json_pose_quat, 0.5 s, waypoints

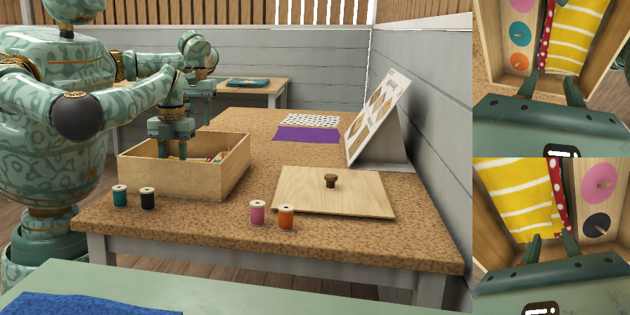R 463 -96 867, 1 0 -100, 100 0 1, 41. L 465 92 944, 1 0 -100, -100 1 -1, 51. Base. Camera 872 -1071 1202, -23 93 -29, 97 24 0
{"right": {"position": [0.463, -0.096, 0.867], "rotation": [0.005, 0.709, 0.706, 0.003], "gripper": 0.041}, "left": {"position": [0.465, 0.092, 0.944], "rotation": [0.003, -0.703, 0.711, -0.001], "gripper": 0.051}, "base": [0.000, 0.000, 0.000]}

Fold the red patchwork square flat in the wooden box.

{"right": {"position": [0.465, -0.096, 0.833], "rotation": [0.005, 0.707, 0.708, 0.001]}}
